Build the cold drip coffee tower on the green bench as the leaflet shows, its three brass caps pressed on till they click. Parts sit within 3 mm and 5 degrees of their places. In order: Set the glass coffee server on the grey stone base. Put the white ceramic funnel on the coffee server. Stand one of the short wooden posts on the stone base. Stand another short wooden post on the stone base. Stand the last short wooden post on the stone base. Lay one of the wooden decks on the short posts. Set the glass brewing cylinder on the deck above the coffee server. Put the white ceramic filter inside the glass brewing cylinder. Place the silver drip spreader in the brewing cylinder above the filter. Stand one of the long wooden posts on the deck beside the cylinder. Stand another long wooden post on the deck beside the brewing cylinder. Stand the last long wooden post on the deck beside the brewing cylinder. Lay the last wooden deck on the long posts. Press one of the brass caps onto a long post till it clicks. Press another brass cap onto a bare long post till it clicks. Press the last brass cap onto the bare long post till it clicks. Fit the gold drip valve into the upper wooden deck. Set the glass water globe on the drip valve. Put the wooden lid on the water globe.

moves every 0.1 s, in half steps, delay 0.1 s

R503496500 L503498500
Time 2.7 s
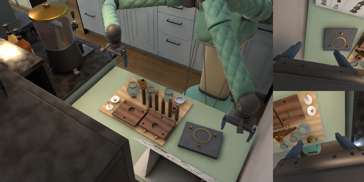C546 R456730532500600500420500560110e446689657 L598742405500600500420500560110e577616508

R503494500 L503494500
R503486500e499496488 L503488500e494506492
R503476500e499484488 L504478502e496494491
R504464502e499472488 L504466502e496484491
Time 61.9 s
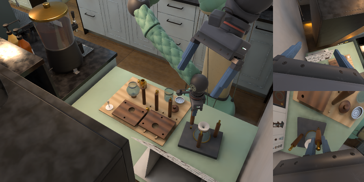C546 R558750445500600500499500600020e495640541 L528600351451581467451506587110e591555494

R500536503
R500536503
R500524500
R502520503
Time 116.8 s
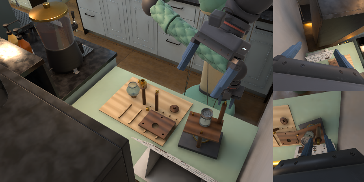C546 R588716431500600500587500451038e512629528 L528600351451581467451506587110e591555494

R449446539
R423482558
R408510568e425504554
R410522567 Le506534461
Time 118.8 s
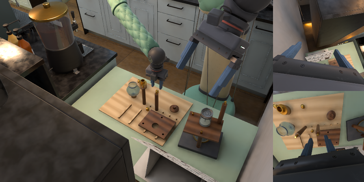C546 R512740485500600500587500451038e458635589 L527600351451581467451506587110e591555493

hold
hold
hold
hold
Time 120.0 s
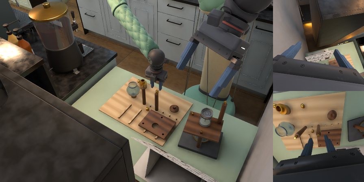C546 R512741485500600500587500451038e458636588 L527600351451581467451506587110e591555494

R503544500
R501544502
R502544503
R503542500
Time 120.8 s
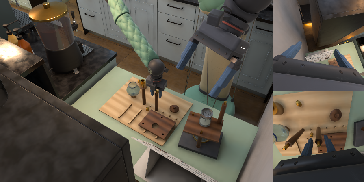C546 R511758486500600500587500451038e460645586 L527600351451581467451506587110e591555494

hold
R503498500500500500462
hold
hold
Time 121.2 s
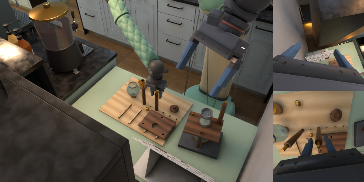C546 R511759485500600500587500451026e460646586 L527600351451581467451506587110e591555493

hold
hold
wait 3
R504474502e503492490
R503450500e500478493
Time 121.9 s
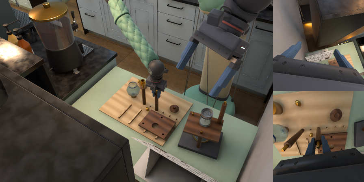C546 R512757486500600500587500451020e460644587 L527600351451581467451506587110e591555494

R507428495e500470490
R512422489
R525418470
R538418450
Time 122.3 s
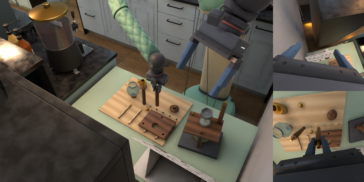C546 R513742482500600500587500451020e459636586 L527600351451581467451506587110e591555494

R554430434
R557440425
R562450421e552494414
R562454419e556490413
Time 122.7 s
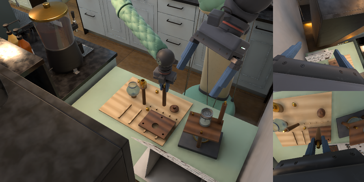C546 R525729467500600500587500451020e467631572 L527601351451581467451506587110e591555493

R562460421
R563460420
R563462420
R562462421
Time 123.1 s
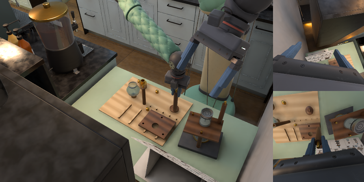C546 R536722452500600500587500451020e475629560 L527600351451581467451506587110e591554494

R562462419
R563462416
R562464419
R560464423
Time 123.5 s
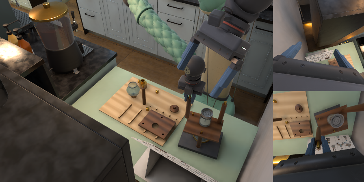C546 R551714432500600501587500451020e494628541 L528601351451581467451506587110e591554494

R554468432
R547476442
R536490454
R527500466
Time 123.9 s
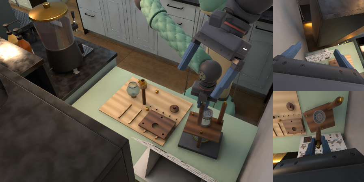C546 R561710418500600501587500451020e507628531 L528600351451581467451505587110e591554494

R514504482
hold
hold
hold
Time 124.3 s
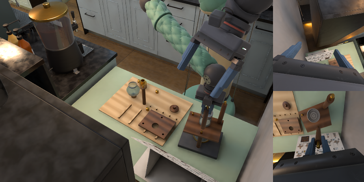C546 R563711415500600500587500451020e510629529 L528601351451581467451506587110e591554494

hold
hold
R501496504
R499496506
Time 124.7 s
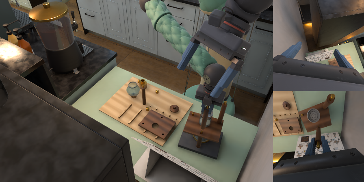C546 R563711415500600500587500451020e511629529 L528600351451581467451506587110e591554494

hold
hold
hold
R500516503
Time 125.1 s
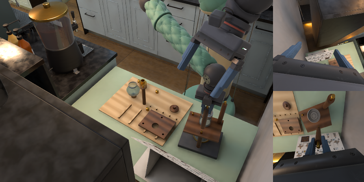C546 R563711416500600500587500451020e510629529 L528601351451581467451506587110e591554494

R500536503
R501538504
R500524503
R501518504
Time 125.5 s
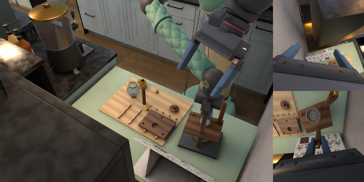C546 R563718415500600500587500451020e511633529 L528601350451581467451506587110e591554494

R499518506
R499520506
R501520504
R500510503
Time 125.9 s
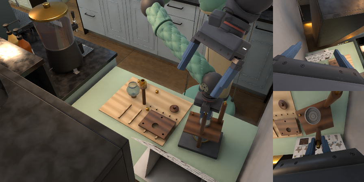C546 R563723416500600500587500451020e512636529 L528600351451581467451506587110e591554494

hold
hold
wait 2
R500498503500500500518
hold
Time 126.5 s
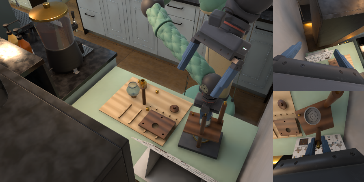C546 R563724416500600500587500451020e512636529 L528600351451581467451506587110e591555494

hold
hold
R501486504
R501462504
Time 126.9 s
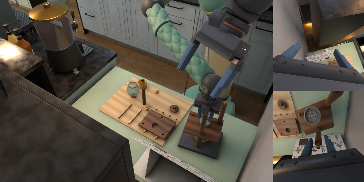C546 R563724416500600501587500451038e512636529 L528601350451581467451506587110e591554494

R497436507
R492418513
R483424527
R457452553e452478532
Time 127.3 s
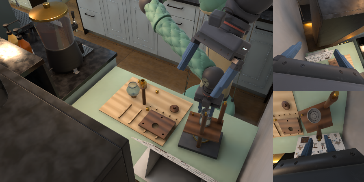C546 R562711417500600500587500451038e507628531 L528600351451581467451506587110e591554494

R434488579e428490551
R427512587
R426526590
R431532589
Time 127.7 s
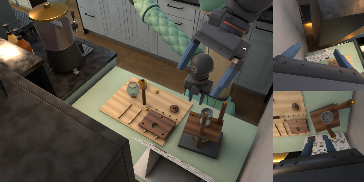C546 R549709432500600500587500451038e490625544 L527600351451581467451506587110e591555494

R432534588
R433532585
R430532587
R432532588
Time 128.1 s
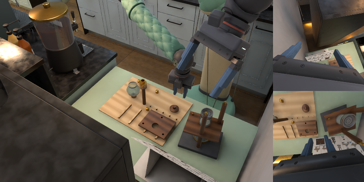C546 R534717450500600500587500451038e474627561 L528600351451581467451506587110e591555494

R433532585
R430532584e454516570
R430532584
R433532582
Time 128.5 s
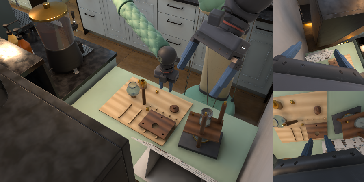C546 R519724468500600500587500451038e463629578 L527600351451581467451506587110e591555494

R433532585
R436532585
R436534583e471516573
R438536579e476518566
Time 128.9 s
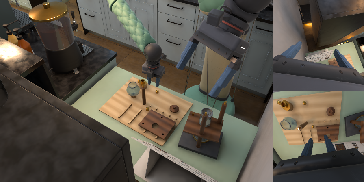C546 R504732486500600500587500451038e454631596 L527600351451581467451506587110e591555494

R447534567e482518554
R461538552
R476528532
R492516513
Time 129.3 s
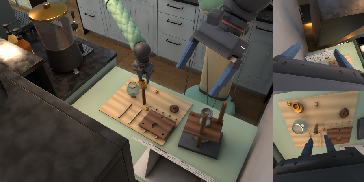C546 R493740499500600500587500451038e451634607 L527600351451581467451506587110e591555493

hold
hold
hold
R502496503
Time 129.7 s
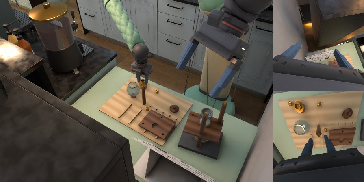C546 R492741499500600500587500451038e451634608 L527601351451581467451506587110e591555493

hold
hold
R504498499
hold
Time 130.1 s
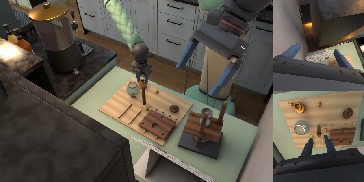C546 R492741500500600500587500451038e451634608 L527600351451581467451506587110e591555493

hold
hold
R504514502
R504532502
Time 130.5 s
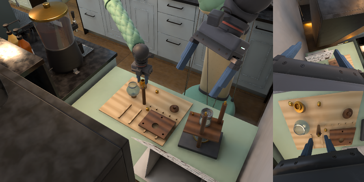C546 R492742499500600500587500451038e451635607 L527600351451581467451506587110e591555493

R503542500
R502544499
R504544499
R504540499e511526475
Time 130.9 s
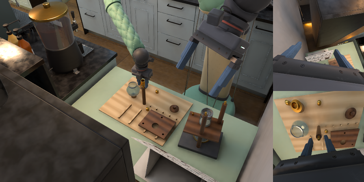C546 R492751499500600501587500451038e452640606 L527600351451581467451506587110e591555493

R504534502
R504524502
R504512502
hold
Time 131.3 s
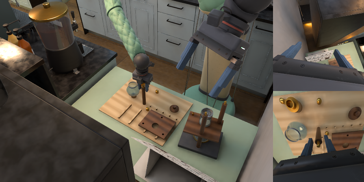C546 R493758499500600500587500451038e453643604 L527600351451581467451506587110e591555493

hold
R501498502500502500462
hold
hold
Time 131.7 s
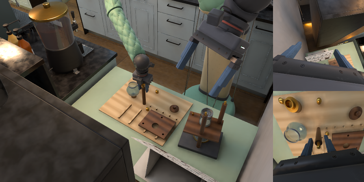C546 R493759499500600500587500451038e453643604 L527600351451581467451506587110e591555493

hold
R503496500
hold
hold
hold
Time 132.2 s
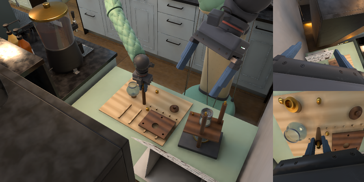C546 R493759499500600500587500451021e453643604 L527600351451581467451506587110e591555493

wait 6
R503496498
hold
hold
hold
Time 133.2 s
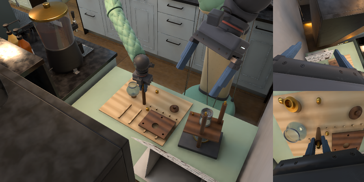C546 R493759499500600501587500450020e453643604 L527600351451581467451506587110e591555493

R503472500
R506448498
R516432488
R535430477
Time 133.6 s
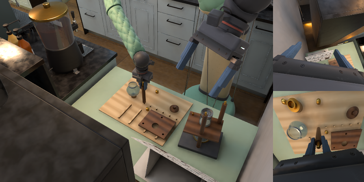C546 R493752499500600500587500450020e452640605 L527600351451581467451506587110e591555493

R557432456e516478444
R573440440e526482423
R582444432e533490412
R584446432e536494416
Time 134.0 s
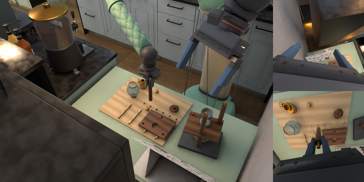C546 R507738487500600500587500450020e456634592 L527600351451581467451506587110e591555493

R581448435e540496415
R582450436e543496415
R581448435e545492416
R584448435
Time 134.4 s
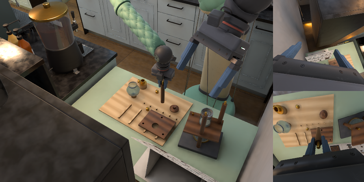C546 R524728473500600500587500450020e464630577 L527600351451581467451506587110e591555494

R583448433
R581450435
R583450433
R583450433498498501500
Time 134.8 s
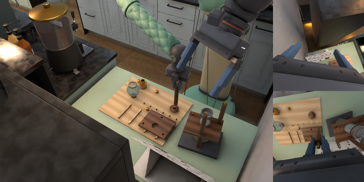C546 R541717459500600501587500450020e474627561 L527600351451581467451506587110e591555494

R576454438
R566464448e559496435
R553480460
R539494469
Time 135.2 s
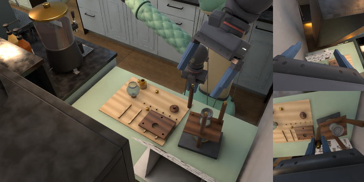C546 R555710447500600500587500451020e486624548 L528600351451581467451506587110e591554494

R521502485
R508498497
hold
hold
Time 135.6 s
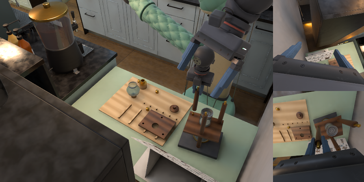C546 R558711444500600500587500451020e488625546 L528601351451581467451506587110e591554494

hold
hold
R500496503
R498496504
hold
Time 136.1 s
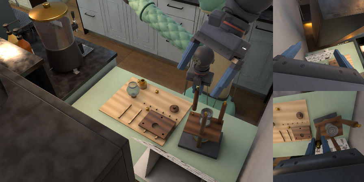C546 R558711444500600500587500451020e488625546 L528600351451581467451506587110e591554494

hold
hold
R501518504
R502536506
